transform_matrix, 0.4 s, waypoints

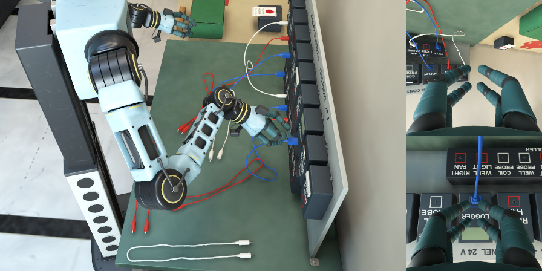R 498 -241 232, 81 -26 -53, 30 95 0, 13, tips 19 -15 131, 19 14 131, -19 13 131, -19 -13 131. L 354 365 212, 92 7 -40, -8 100 0, 11, tips 19 14 131, 19 -13 130, -19 -13 130, -19 12 131. Base. Camera 109 -920 1112, 14 63 -76, 97 -23 0
right matrix: -0.507 0.300 0.808 0.498 0.157 0.954 -0.256 -0.241 -0.848 -0.003 -0.531 0.232; gripper: 0.013; thumb: 0.019 -0.015 0.131; index: 0.019 0.014 0.131; middle: -0.019 0.013 0.131; ring: -0.019 -0.013 0.131
left matrix: -0.394 -0.082 0.915 0.354 -0.034 0.997 0.075 0.365 -0.918 -0.001 -0.396 0.212; gripper: 0.011; thumb: 0.019 0.014 0.131; index: 0.019 -0.013 0.130; middle: -0.019 -0.013 0.130; ring: -0.019 0.012 0.131
base: 0.000 0.000 0.000

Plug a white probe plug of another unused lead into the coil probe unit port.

right matrix: -0.327 0.319 0.890 0.429 0.107 0.948 -0.300 -0.277 -0.939 -0.003 -0.344 0.253; gripper: 0.018; thumb: 0.019 -0.017 0.131; index: 0.019 0.017 0.131; middle: -0.019 0.017 0.131; ring: -0.019 -0.017 0.131
left matrix: -0.398 0.414 0.818 0.363 0.176 0.910 -0.375 0.263 -0.900 -0.005 -0.436 0.185; gripper: 0.012; thumb: 0.019 0.014 0.132; index: 0.019 -0.014 0.131; middle: -0.019 -0.015 0.131; ring: -0.019 0.014 0.131
